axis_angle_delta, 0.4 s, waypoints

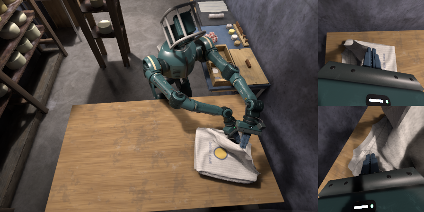R 688 70 73, 75 14 -65, 18 -98 -1, 2. L 738 -28 246, 56 -50 -66, -66 -75 0, 2. Base. Camera 786 -506 1060, -48 21 -85, 45 89 -3

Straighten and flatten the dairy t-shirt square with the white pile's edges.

right position: 0.8 -0.3 -0.2; rotation: -0.01 -0.17 -0.99 4.4; gripper: 0.0
left position: 0.0 0.0 0.0; rotation: -0.21 -0.36 -0.91 0.1; gripper: 0.0
base: 0.0 0.0 0.0
